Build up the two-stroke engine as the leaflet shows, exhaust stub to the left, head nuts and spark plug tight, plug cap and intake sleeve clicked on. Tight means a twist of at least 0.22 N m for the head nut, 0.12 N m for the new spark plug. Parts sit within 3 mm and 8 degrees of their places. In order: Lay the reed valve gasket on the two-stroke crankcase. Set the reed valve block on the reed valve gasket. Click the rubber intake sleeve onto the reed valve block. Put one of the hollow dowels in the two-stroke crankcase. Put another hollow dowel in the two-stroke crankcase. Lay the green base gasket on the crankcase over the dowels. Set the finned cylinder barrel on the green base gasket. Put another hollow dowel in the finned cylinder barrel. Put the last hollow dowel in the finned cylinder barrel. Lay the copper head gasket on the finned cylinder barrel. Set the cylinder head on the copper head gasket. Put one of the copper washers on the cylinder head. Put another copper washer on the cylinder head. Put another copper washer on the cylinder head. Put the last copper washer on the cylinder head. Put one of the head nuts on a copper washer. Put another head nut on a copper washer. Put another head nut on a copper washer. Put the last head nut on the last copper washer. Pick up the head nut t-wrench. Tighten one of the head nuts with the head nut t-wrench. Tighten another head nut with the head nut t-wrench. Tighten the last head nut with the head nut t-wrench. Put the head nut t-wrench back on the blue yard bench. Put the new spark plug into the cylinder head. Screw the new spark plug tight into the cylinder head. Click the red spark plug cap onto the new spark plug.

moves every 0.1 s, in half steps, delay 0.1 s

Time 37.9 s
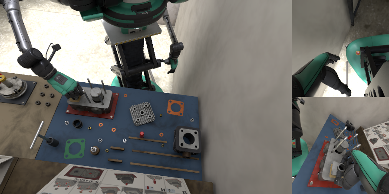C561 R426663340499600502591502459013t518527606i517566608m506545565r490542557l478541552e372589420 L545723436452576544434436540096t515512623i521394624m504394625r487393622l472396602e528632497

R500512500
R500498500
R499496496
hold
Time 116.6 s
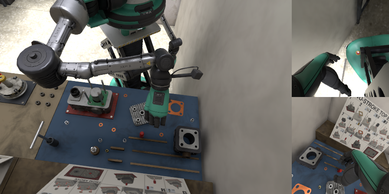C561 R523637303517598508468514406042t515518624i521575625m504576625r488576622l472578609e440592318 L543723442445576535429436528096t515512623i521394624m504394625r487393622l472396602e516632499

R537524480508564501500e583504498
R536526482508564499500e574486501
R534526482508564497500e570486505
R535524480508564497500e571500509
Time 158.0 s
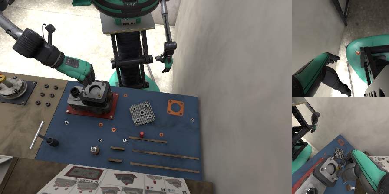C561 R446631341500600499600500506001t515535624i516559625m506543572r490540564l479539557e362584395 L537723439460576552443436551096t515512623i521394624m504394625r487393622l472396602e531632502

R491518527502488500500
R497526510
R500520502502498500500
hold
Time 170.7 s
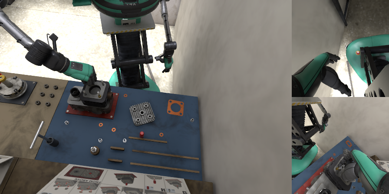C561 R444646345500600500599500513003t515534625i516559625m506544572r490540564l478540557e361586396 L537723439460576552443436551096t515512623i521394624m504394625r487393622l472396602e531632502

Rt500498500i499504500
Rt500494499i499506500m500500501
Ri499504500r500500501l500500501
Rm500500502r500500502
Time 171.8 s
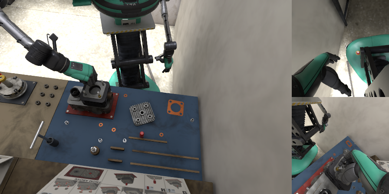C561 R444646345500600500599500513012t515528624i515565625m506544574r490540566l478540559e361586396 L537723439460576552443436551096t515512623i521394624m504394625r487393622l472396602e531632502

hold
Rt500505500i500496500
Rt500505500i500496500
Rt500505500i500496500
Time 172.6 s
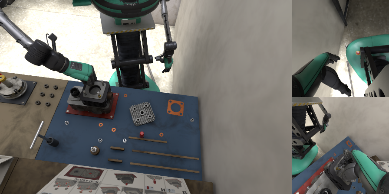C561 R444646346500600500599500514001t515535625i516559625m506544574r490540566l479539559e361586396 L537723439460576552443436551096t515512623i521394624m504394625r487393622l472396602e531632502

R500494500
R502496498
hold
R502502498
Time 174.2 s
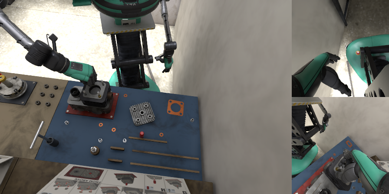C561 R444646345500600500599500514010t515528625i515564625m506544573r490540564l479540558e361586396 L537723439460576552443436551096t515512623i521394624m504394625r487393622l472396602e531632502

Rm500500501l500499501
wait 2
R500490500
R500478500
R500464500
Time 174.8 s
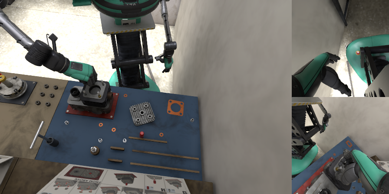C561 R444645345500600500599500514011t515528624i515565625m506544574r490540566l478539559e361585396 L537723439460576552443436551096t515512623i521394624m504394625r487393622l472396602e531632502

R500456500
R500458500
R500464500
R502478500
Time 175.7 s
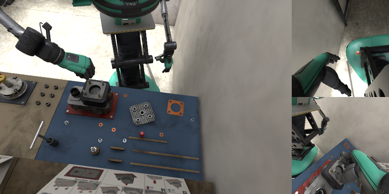C561 R444635345500600500599500514012t515528624i515566625m506544574r490540566l478539559e361584397 L537723439460576552443436551096t515512623i521394624m504394625r487393622l472396602e531632502

Rt500477502i499526501
Rt500467499i500534498
Rt500469497i501528496
Ri501515497
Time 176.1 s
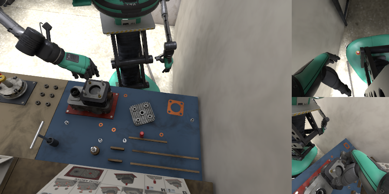C561 R444635345500600500599500514061t515496625i515600625m506544574r490540566l478539559e361584397 L537723439460576552443436551096t515512623i521394624m504394625r487393622l472396602e531632502

hold
hold
hold
R500482500500504500500t500505502i500495502
R500462500502506500500t500511502i500489502
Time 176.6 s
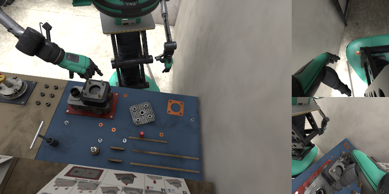C561 R444635345500600500599500514072t515488623i515606624m506544574r490540566l478539559e361584397 L537723439460576552443436551096t515512623i521394624m504394625r487393622l472396602e531632502

R508450499502510500500t500511501i500489501
R521452497502514500500t500511500i500488497
R539472493504518500500i500489491
R556498489504520499500i500488484
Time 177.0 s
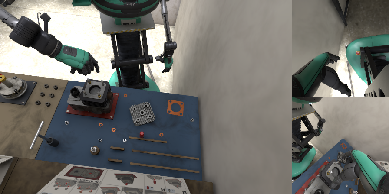C561 R447625345500600501600500505049t515502627i515589624m506544574r490540566l478539559e362584394 L537723439460576552443436551096t515512623i521394624m504394625r487393622l472396602e531632502

R577524483504522499500t500501497i501489485e525520447
R595540482504526497500t500505493i501490491
R607550479504528497500t501511485i501497497
R613554480504530497500t501511484i501496500
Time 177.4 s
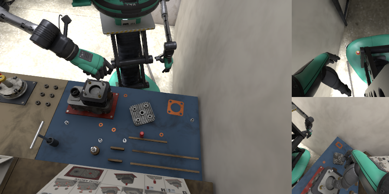C561 R464631342502600505599499487037t515507621i516574607m506544574r490540566l478539559e370590381 L537723439460576552443436551096t515512623i521394624m504394625r487393622l472396602e531632502

R615556480502532496500t501510488
R615556480502532496500t500505497i500499500
R616556478502532496500t499500500i500497500m500500499r500500499
R618556478502532496500t500500499i500499500m500500501r499500500e592538443
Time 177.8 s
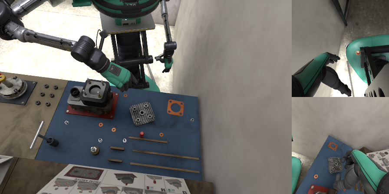C561 R489642337505600509594498466024t516519607i517572608m506544574r490540566l478539559e386599366 L537723439460576552443436551096t515512623i521394624m504394625r487393622l472396602e531632502

R618556478504532497500m500500501
R616556478502530496500t501502499i500499500m500500499r500500499
R616558478502530496500i499500500m500500499r500500501
R616556478502532496500i500499500
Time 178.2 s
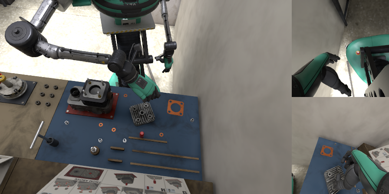C561 R514654333509599511584498446023t517519606i517571608m506544574r490540565l478539559e408608357 L537723439460576552443436551096t515512623i521394624m504394625r487393622l472396602e531632502

R616556478502532498500r500500499
R613556480502532498500t500501500i500501500m500500501r500500501e621532499
R607554481502530496500t500503500i500501500r500500501e616524508
R597550482502528496500r500500501
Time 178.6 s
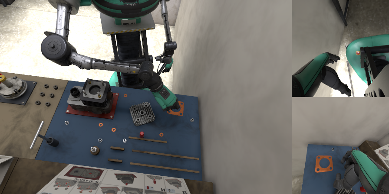C561 R538666328513598512570500428022t517521606i517571608m506544574r490540566l478539559e434615357 L537723439460576552443436551096t515512623i521394624m504394625r487393622l472396602e531632502

R576548485502522498500
R552548488500518498500
R527544493498514498500
R508536497498508498500
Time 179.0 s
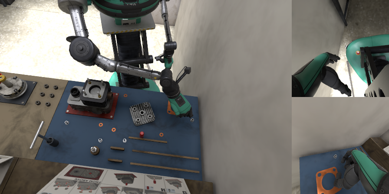C561 R553676326516598512558501419019t517523606i517571608m506544574r490540566l478539559e449618362 L537723439460576552443436551096t515512623i521394624m504394625r487393622l472396602e531632502

R498522498
R498508500500502500500
hold
hold
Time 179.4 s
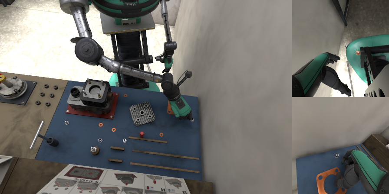C561 R553679326517598512556500417019t517523606i517571608m506544574r490540566l478539559e450620363 L537723439460576552443436551096t515512623i521394624m504394625r487393622l472396602e531632502

hold
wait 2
R500516502
R501532506
R501538506
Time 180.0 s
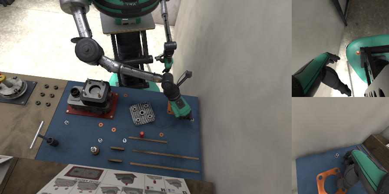C561 R554682326517598512556500417019t517523606i517571608m506544574r490540566l478539559e450621364 L537723439460576552443436551096t515512623i521394624m504394625r487393622l472396602e531632502

R501532504
R500520502
hold
hold
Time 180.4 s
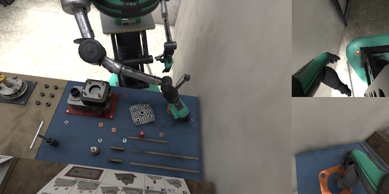C561 R554687327517598512556500417019t517523606i517571608m506544574r490540566l478539559e451623365 L537723439460576552443436551096t515512623i521394624m504394625r487393622l472396602e531632502

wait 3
R500502500
hold
R500504500t500502500i500497500
Rt500504500i500495500
hold
Ri501495500
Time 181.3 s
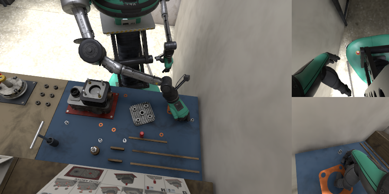C561 R554687327517598512556500417017t517524606i517568608m506544574r490540566l478539559e451623365 L537723439460576552443436551096t515512623i521394624m504394625r487393622l472396602e531632502

R500502498t501503500i500501500
Rt501503500i500501500
Rt500500499i500498500
Rt500503499i501494498m500500498r500500498l501501499
R500504500t500507498i501490497m500500497r500500497l501500497
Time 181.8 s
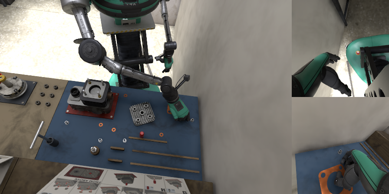C561 R554687327517598512556500417014t517526606i518566607m506544574r490540566l479539559e451623365 L537723439460576552443436551096t515512623i521394624m504394625r487393622l472396602e531632502

Rt500509497i501490496m500500497r500500497l501500497
Ri502490496m500500497r500500497l501500497
R500504500i502489496m500500497r500500497
Rm500500497r500500497l500500498
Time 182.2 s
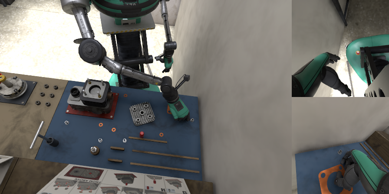C561 R554687327517598512556500417014t518526606i518566608m506544570r490540562l479539555e451623365 L537723439460576552443436551096t515512623i521394624m504394625r487393622l472396602e531632502

Rt500509497m500500497r500500497l500500498
hold
R500500500m500500497r500501497l500501498
hold
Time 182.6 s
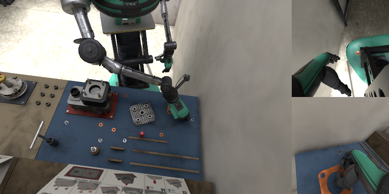C561 R554687327517598512556500417014t518526607i518566608m506544567r490540559l479540553e451623365 L537723439460576552443436551096t515512623i521394624m504394625r487393622l472396602e531632502

R500502500i502489495m500500497l500501498
R500500500t500508496i501490495r500501498l500501499
R500496500t500509496m500501498l500501499
R500484500t500507497i501491496r499501499l500501499
R496470501t500504498i501494497m500501499r499502499
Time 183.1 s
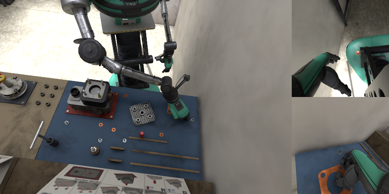C561 R554687327517598512556500417014t517526607i517566608m506544563r490541556l478541551e451622365 L537723439460576552443436551096t515512623i521394624m504394625r487393622l472396602e531632502

R480456501
R458446501498498500500r500501500
R429442501l500500501
R407444502502498500500t500505497i501493497e398482477
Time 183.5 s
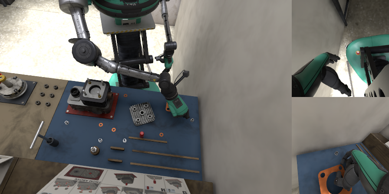C561 R548677327517598510556499417014t518526607i517566608m506545563r490543556l478542551e439621361 L537723439460576552443436551096t515512623i521394624m504394625r487393622l472396602e531632502

R393442503502498500500t500506497e387476482
R389438504502496500500t500507496i502491496l501500500e384472492
R385438504t500508496e383470499
R385436504t500509496i502490496e386464510
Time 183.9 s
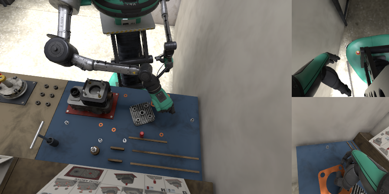C561 R525665328518598511557499418014t518526607i518566608m506545563r490543556l478542551e415615359 L537723439460576552443436551096t515512623i521394624m504394625r487393622l472396602e531632502

R385438504502496502500e389460518
R387436504e394454527
R385438504502496500500e397452537
R385436504e399446548
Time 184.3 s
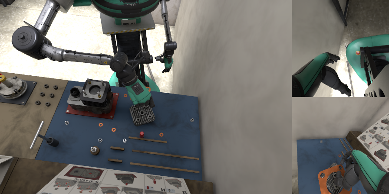C561 R501652328517598511559499419014t518526607i518566608m506545563r490543556l478542551e392606364 L537723439460576552443436551096t515512623i521394624m504394625r487393622l472396602e531632502

R385438504
R387438504502496502500
R391440504
R399444503
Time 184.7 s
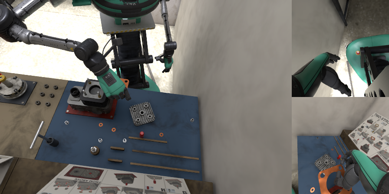C561 R477639329517598512560499420014t518526607i518566608m506545563r490543556l478542551e373595378 L537723439460576552443436551096t515512623i521394624m504394625r487393622l472396602e531632502

R413456501502498500500
R431470501
R454500500
R470526500t500508496i501491496
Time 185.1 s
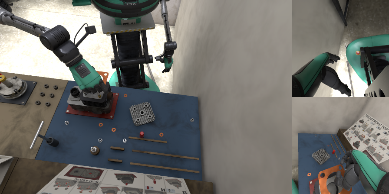C561 R460631330517598512561499421014t518526607i518566608m506545563r490543556l478542551e364588389 L537723439460576552443436551096t515512623i521394624m504394625r487393622l472396602e531632502

R486536498t499505497i500494497
R496532500t499504497i500495498
R500518500
Rm500500501
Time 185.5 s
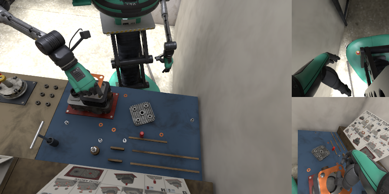C561 R457638330517598513561500421014t518526607i517566608m506545563r490543556l478542551e364588391 L537723439460576552443436551096t515512623i521394624m504394625r487393622l472396602e531632502

hold
hold
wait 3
R500502500
R500506500
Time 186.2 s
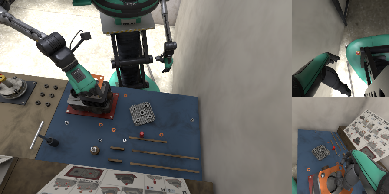C561 R457638330517598512561500421014t518526607i517566608m506545564r490543556l478542551e364588391 L537723439460576552443436551096t515512623i521394624m504394625r487393622l472396602e531632502

R498510498502498500500
R498512498
R500512500502500498500
R500510500
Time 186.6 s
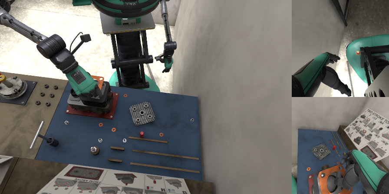C561 R457641329516598514562501421014t518526607i517566608m506545564r490543556l478542551e364589390 L537723439460576552443436551096t515512623i521394624m504394625r487393622l472396602e531632502

R500510500
R500510500
R500510500
R500510500
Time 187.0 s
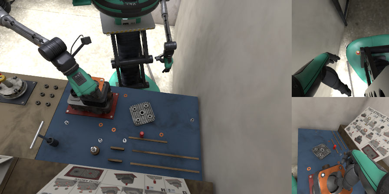C561 R457643329517598514561500421014t518527607i517566608m506545564r490543556l478542551e364589390 L537723439460576552443436551096t515512623i521394624m504394625r487393622l472396602e531632502

R500510500
R500510500
R500510500
R500512500
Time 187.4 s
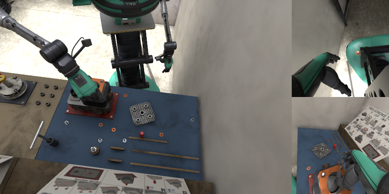C561 R457645329517598514561500421014t518527607i517566608m506545564r490543556l478542551e364590390 L537723439460576552443436551096t515512623i521394624m504394625r487393622l472396602e531632502

R500512500
R502512500
R502510500
R500510500
